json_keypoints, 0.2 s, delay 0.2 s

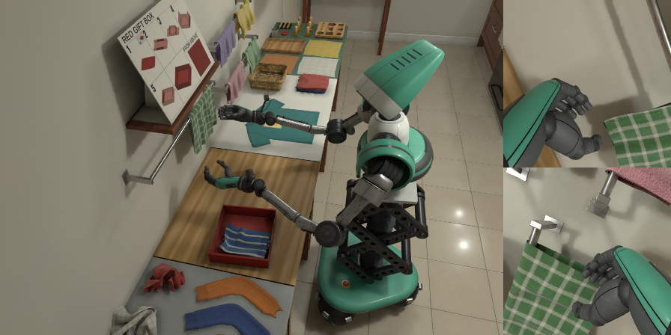R 739 -111 298, 58 76 28, 80 -60 -4, 40, tips 15 19 125, 21 74 126, 4 74 125, -13 75 121, -27 77 109. L 699 184 242, 71 -68 18, -71 -69 18, 40, tips 15 -19 124, 21 -75 125, 4 -75 125, -12 -75 121, -28 -77 109. Base. Camera 195 1247 1303, 22 -70 -68, -97 -25 -6
{"right": {"points": [669.1, -202.3, 264.3, 715.0, -92.7, 298.7, 763.0, -128.5, 296.4], "thumb": [15.1, 19.3, 124.6], "index": [20.9, 74.3, 125.5], "middle": [4.1, 74.2, 125.1], "ring": [-12.7, 74.9, 121.3], "little": [-27.4, 76.6, 109.1]}, "left": {"points": [614.2, 265.9, 221.1, 677.8, 163.2, 247.8, 720.4, 204.6, 237.0], "thumb": [14.9, -19.1, 124.1], "index": [20.9, -74.5, 125.2], "middle": [4.1, -74.5, 125.2], "ring": [-12.4, -74.8, 121.3], "little": [-27.6, -76.9, 109.0]}, "base": [0.0, 0.0, 0.000]}

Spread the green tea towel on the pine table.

{"right": {"points": [675.1, -206.7, 239.4, 734.5, -101.9, 267.7, 778.6, -141.8, 259.2], "thumb": [15.2, 19.1, 124.6], "index": [20.8, 74.7, 125.5], "little": [-27.3, 76.8, 109.1]}, "left": {"points": [613.9, 265.9, 221.0, 677.5, 163.1, 247.7, 720.2, 204.6, 236.9], "thumb": [15.0, -18.9, 124.1], "little": [-27.7, -77.0, 109.0]}, "base": [-0.1, -0.2, 0.000]}
